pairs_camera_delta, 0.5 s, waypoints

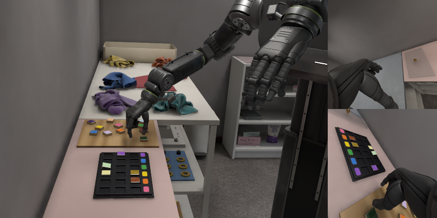R -91 83 1189, -5 95 32, -81 15 -56, 24, tips 12 14 105, 13 65 106, 5 37 62, -8 34 56, -18 33 50. L 170 -22 583, -5 94 32, 75 -18 64, 81, tips 13 10 103, 18 -89 104, 3 -90 105, -11 -90 102, -24 -88 86. Base. Camera 519, 5 -95 -32

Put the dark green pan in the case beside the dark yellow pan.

R: position x=+20 y=-3 z=+40 rotation rx=-1.0 ry=+26.1 rz=+8.8 grip=+1 thumb thumb_x=+0 thumb_y=+0 thumb_z=+0 middle middle_x=+0 middle_y=+0 middle_z=+0 little little_x=+0 little_y=+0 little_z=+0 | L: position x=+0 y=+0 z=+0 | base forward=+0 left=+0 turn_left=+0.0
